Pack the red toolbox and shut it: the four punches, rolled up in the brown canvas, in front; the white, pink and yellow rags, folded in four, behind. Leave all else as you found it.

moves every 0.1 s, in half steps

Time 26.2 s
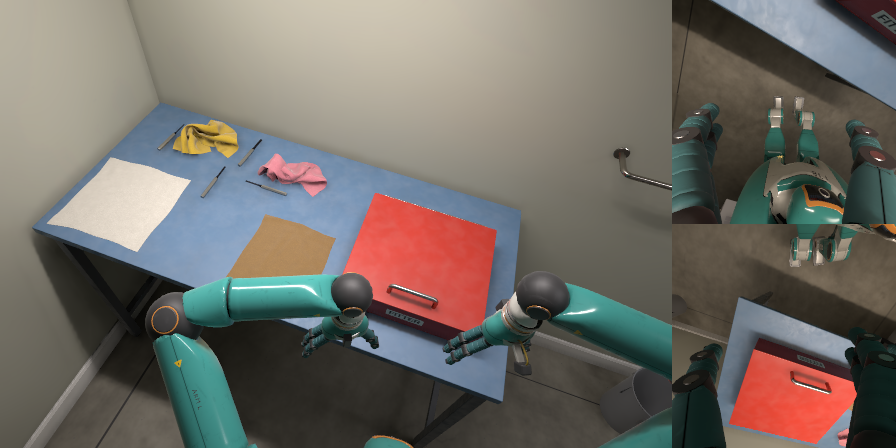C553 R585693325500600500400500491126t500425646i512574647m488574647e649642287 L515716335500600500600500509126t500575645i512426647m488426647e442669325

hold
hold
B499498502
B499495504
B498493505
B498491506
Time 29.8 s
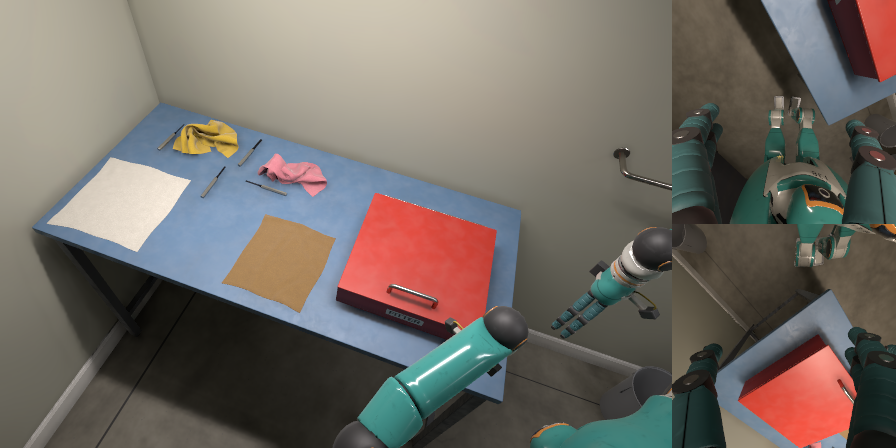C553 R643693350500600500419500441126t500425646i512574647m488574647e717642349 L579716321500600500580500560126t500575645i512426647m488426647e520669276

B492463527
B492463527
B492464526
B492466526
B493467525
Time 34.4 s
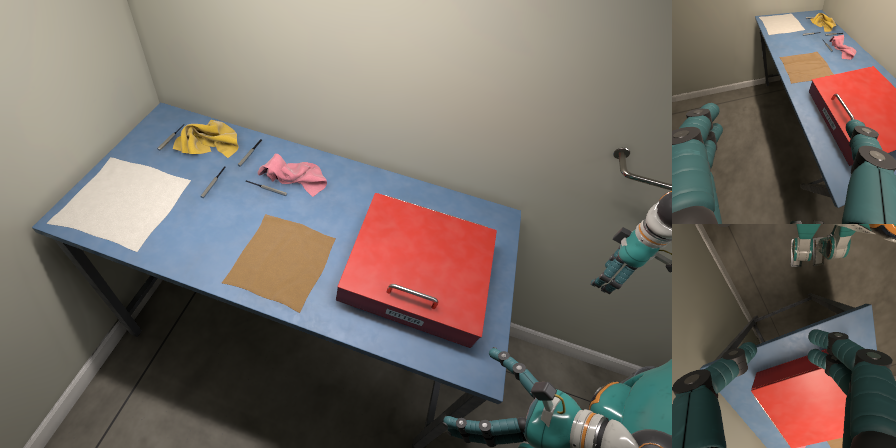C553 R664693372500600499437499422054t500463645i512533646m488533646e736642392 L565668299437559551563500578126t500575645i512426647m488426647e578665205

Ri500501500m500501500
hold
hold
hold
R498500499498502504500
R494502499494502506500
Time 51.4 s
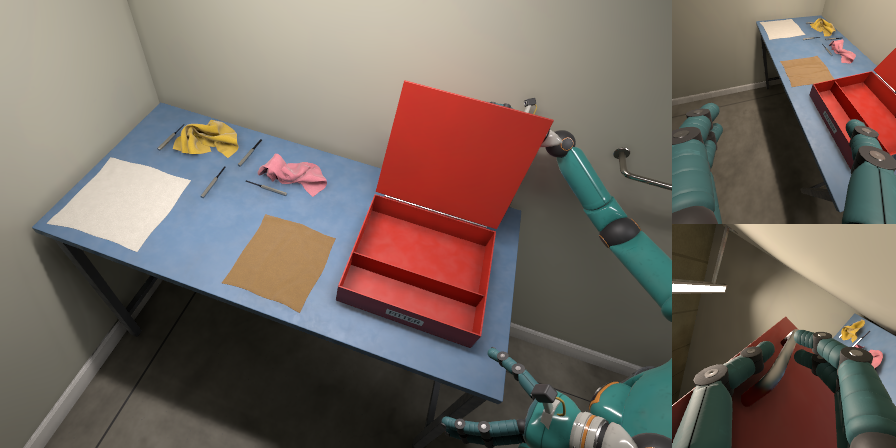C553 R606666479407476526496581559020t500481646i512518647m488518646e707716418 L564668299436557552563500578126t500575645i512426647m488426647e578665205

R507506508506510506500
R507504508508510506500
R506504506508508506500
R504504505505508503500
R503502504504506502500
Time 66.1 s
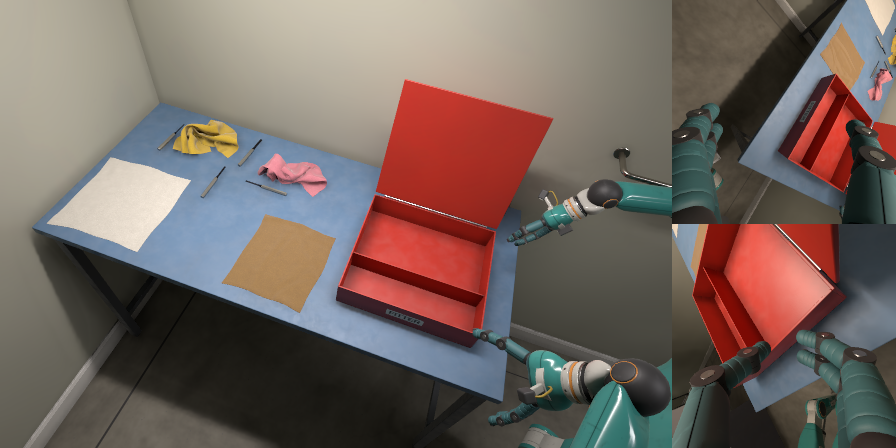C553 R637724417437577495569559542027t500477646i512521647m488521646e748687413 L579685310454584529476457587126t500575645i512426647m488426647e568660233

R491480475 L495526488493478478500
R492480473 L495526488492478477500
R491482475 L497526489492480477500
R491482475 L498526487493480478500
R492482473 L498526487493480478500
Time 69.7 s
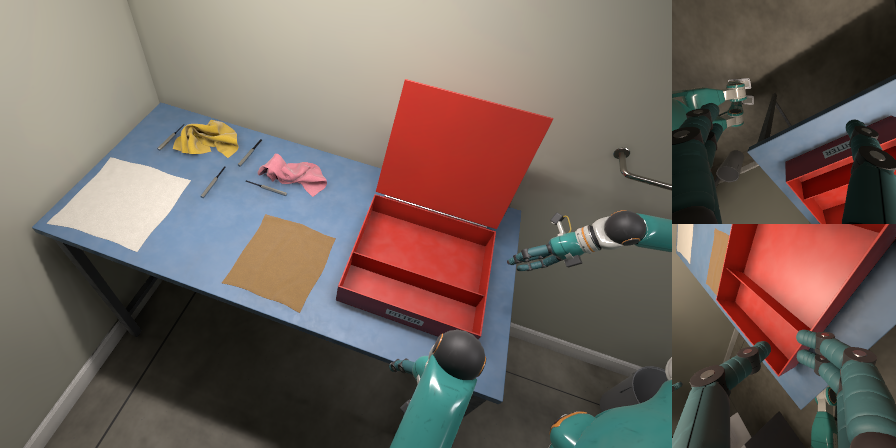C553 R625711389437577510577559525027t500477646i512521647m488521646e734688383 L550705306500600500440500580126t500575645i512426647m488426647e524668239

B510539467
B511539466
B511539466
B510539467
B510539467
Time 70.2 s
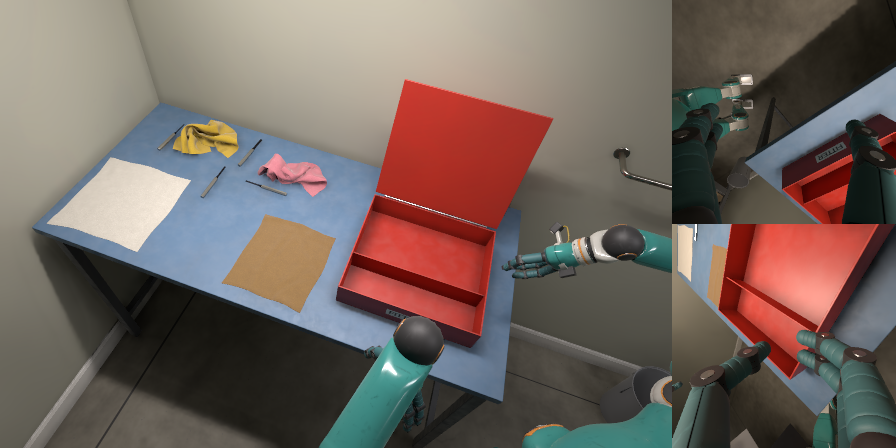C553 R621711384439577518579559515027t500477646i512521647m488521646e728688364 L536705311500600500450500587126t500575645i512426647m488426647e501668249

B510538467
B510537468
B510536469
B509534470
B509532472
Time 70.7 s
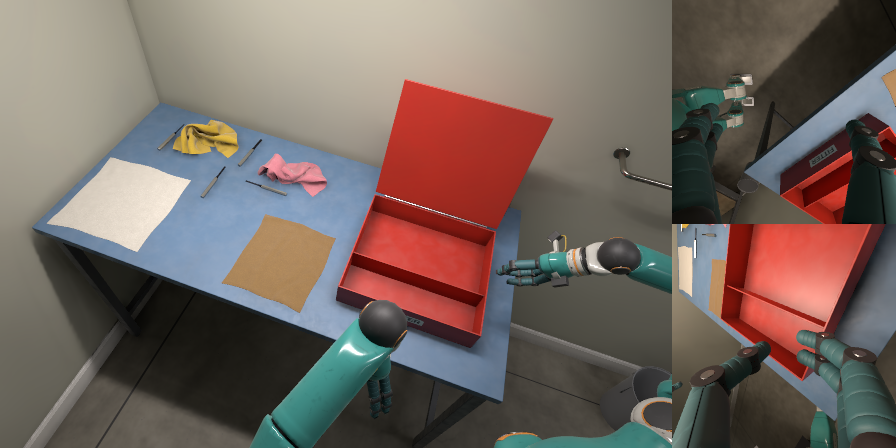C553 R617710379441577525580559505027t500477646i512521647m488521646e720688347 L524705318500600500461500592126t500575645i512426647m488426647e482668260

B508531473
B508529475
B507527477
B506524479
B505521481
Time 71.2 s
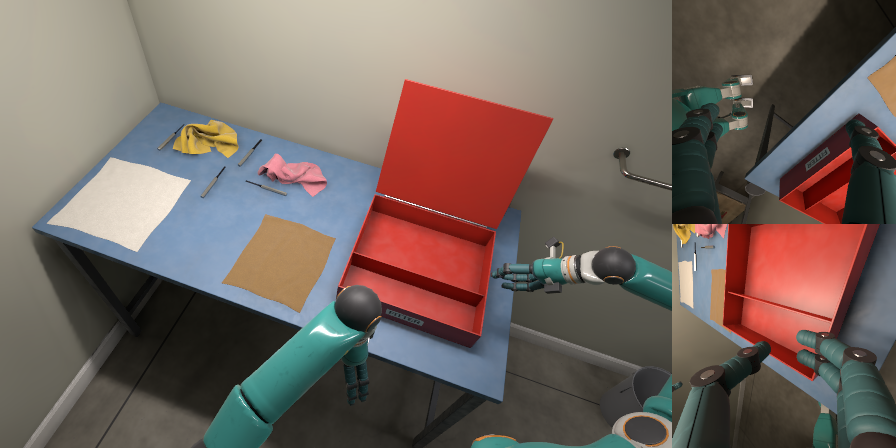C553 R613710377444577530581559498027t500477646i512521647m488521646e713688335 L515705323500600500469500595126t500575645i512426647m488426647e468668270

B505518484
B504516487
B503513489
B502510492
B502507494
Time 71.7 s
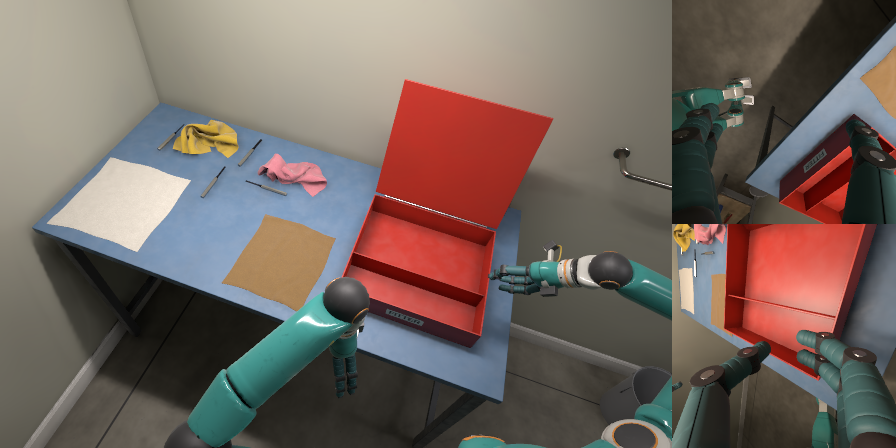C553 R611710376445577532580559495027t500477646i512521647m488521646e709688329 L511705326500600500473500596126t500575645i512426647m488426647e461668276

hold
hold
B501502499
B502504498
B502506497
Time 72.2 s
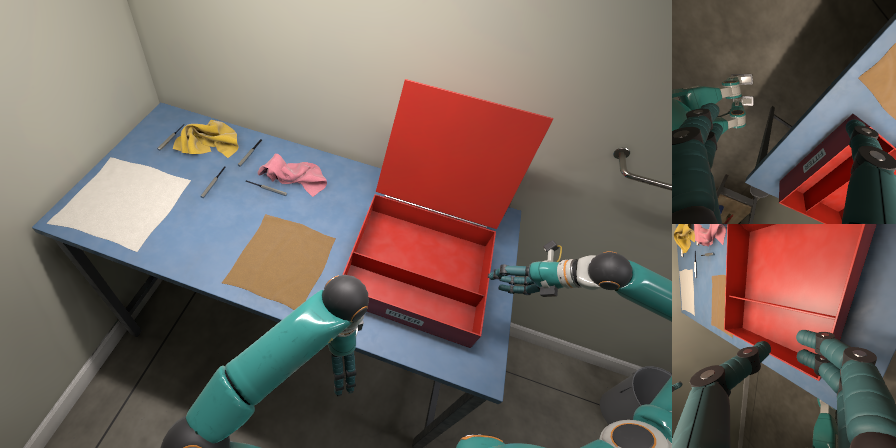C553 R611710376445577533580559494027t500477646i512521647m488521646e708688328 L510705327500600500474500597126t500575645i512426647m488426647e459668277

B503508497
B505510496
B506512494
B506514493
B507515493
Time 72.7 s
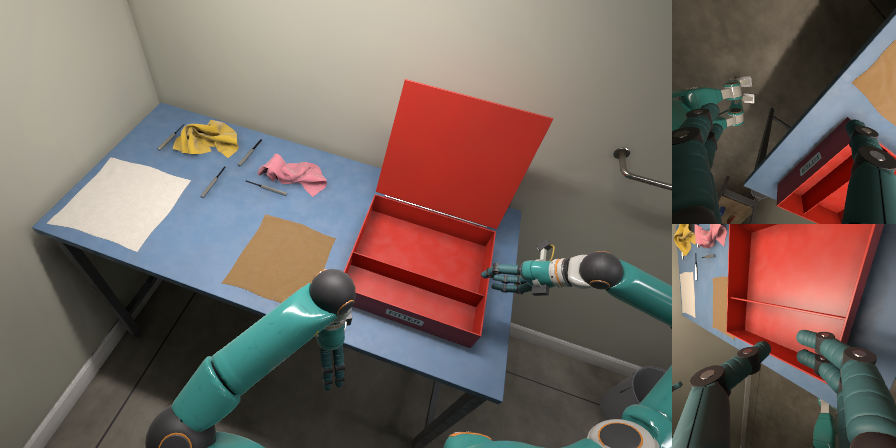C553 R606710377446577534580559492027t500477646i512521647m488521646e703688327 L505705330500600500476500597126t500575645i512426647m488426647e454668281

B508517492
B509519491
B510520491
B510522490
B511524489
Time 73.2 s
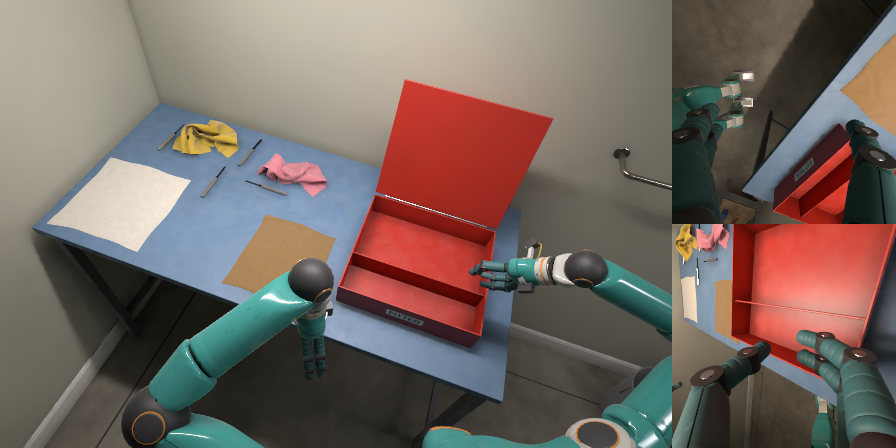C553 R599710378447577536580559490027t500477646i512521647m488521646e695688325 L496705335500600500479500598126t500575645i512426647m488426647e444668287

B512525488
B513526487
B513528487
R500500500 B514530486
B515531486
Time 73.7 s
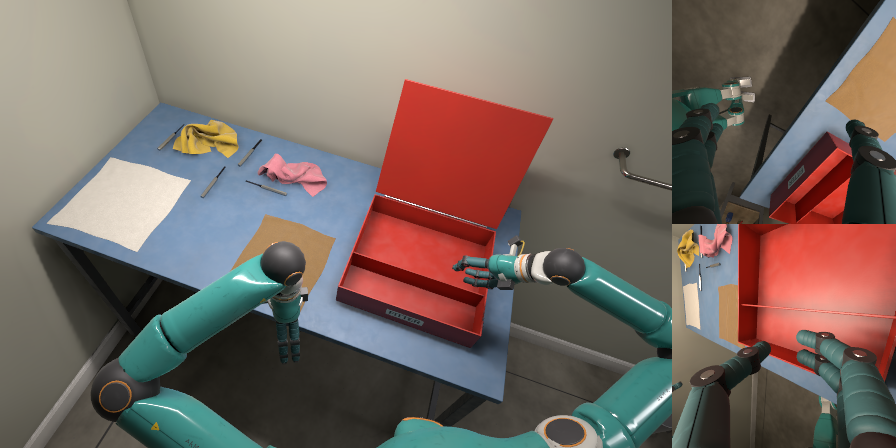C553 R589710380449577538579559486027t500477646i512521647m488521646e682688323 L484705343500600500484500599126t500575645i512426647m488426647e430668297

B516532485
B516533484
B516534483
B517535483
B517536483
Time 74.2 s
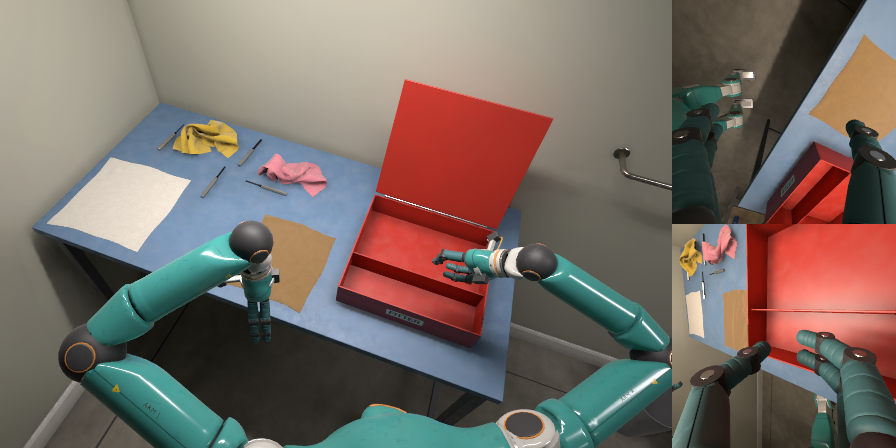C553 R577710384452577541578559481027t500477646i512521647m488521646e667688321 L470705353500600500490500600126t500575645i512426647m488426647e413668311

B518537483
B518538483
B518538482
B519539481
B519539481
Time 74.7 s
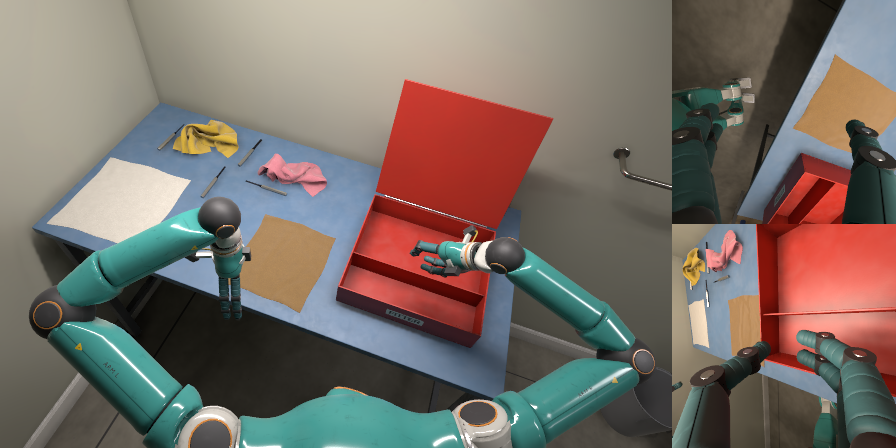C553 R564710389455577545577559475027t500477646i512521647m488521646e649688321 L455705366500600500497500600126t500575645i512426647m488426647e395668327

B519540481
B519540481
B520540481
B520540481
B520541481
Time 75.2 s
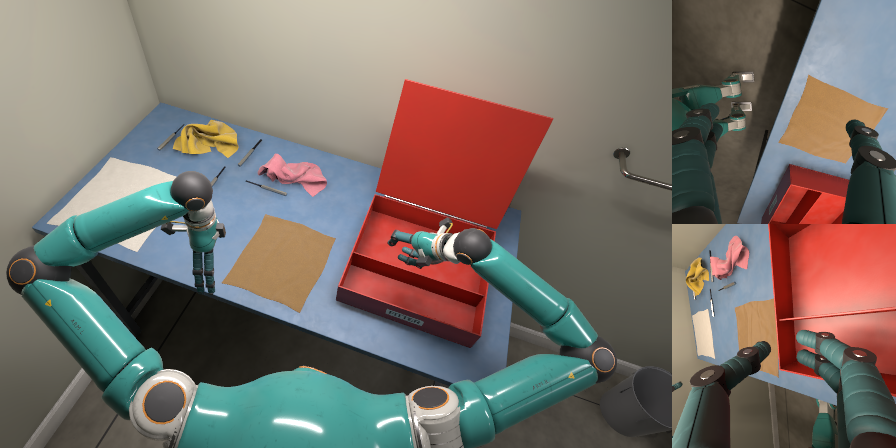C553 R551710396458577548575559470027t500477646i512521647m488521646e631688321 L440705380500600500505500600126t500575645i512426647m488426647e378668346

B519541481
B519540481
B519540481
B519540481
B519539482
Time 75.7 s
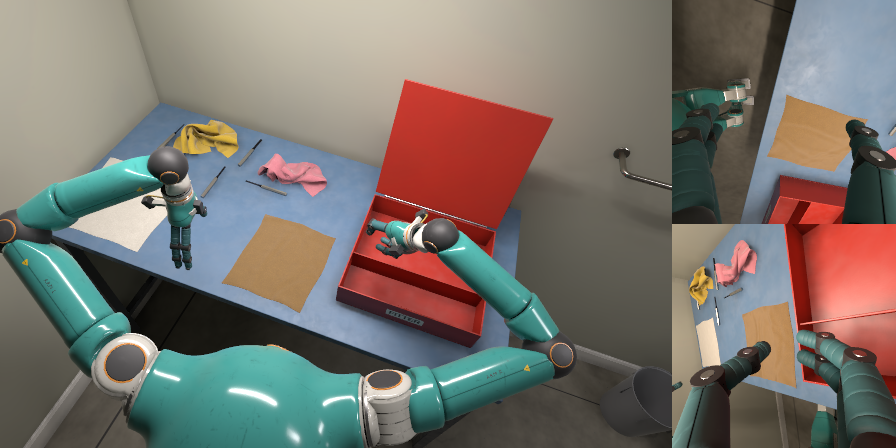C553 R538710403462577551572559465027t500477646i512521647m488521646e612688323 L427705395500600500512500599126t500575645i512426647m488426647e362668366

B519539482
B519539482
B518538482
B518536483
B517535483
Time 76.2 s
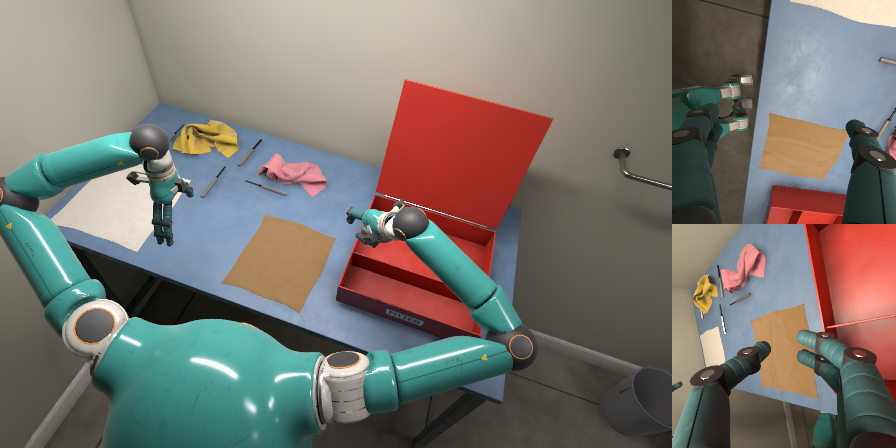C553 R526710411465577553570559460027t500477646i512521647m488521646e595688326 L414705411500600500518500598126t500575645i512426647m488426647e348668386

B517535483
B516535484
B516533485
B515532485
B515530485
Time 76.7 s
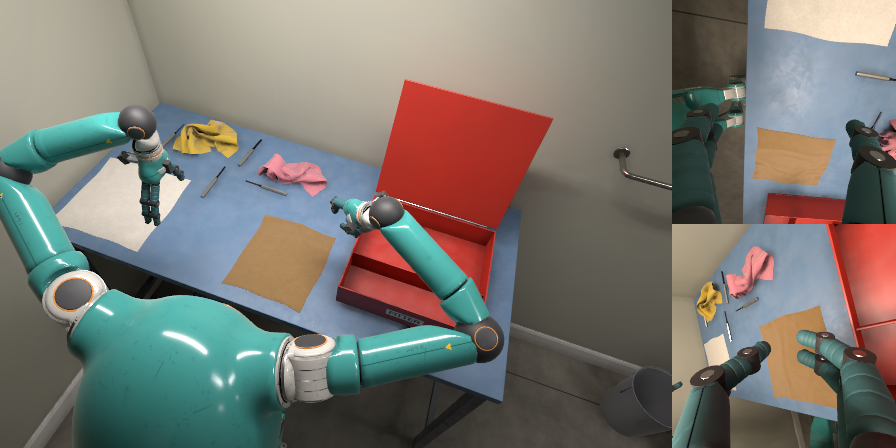C553 R516710418468577555567559456027t500477646i512521647m488521646e579688329 L405705425500600500524500597126t500575645i512426647m488426647e337668404

B514529486
B513528487
B512527488
B512525488
B511523489
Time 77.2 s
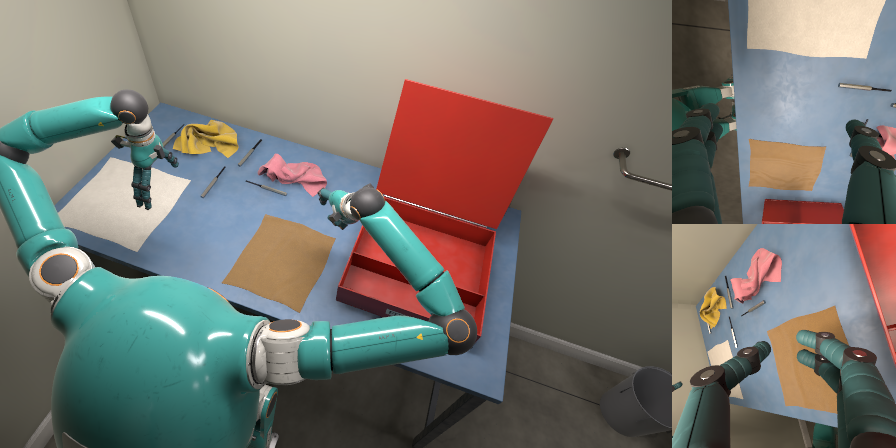C553 R508710425471577557565559453027t500477646i512521647m488521646e567688333 L398705436500600500529500596126t500575645i512426647m488426647e329668419

B511522490
B510520491
B509518491
B507516492
B506515493
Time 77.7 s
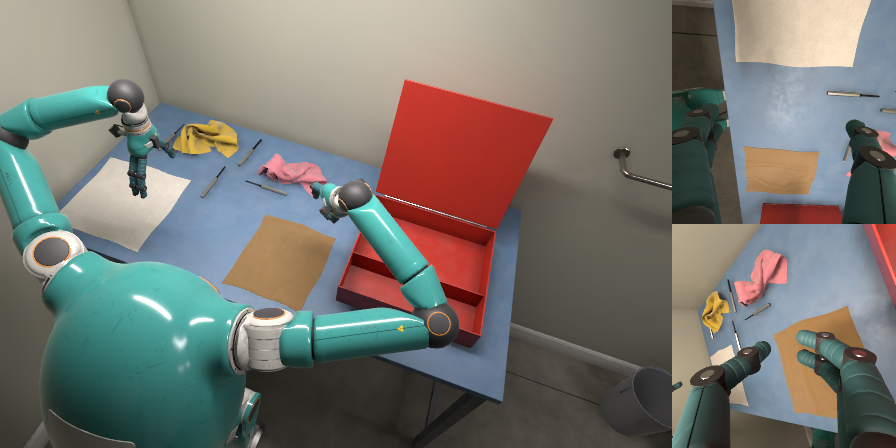C553 R504710429473577557564559450027t500477646i512521647m488521646e559688336 L393705445500600500532500595126t500575645i512426647m488426647e323668431

B506513494
B506511495
B505509496
B503508496
B502506497
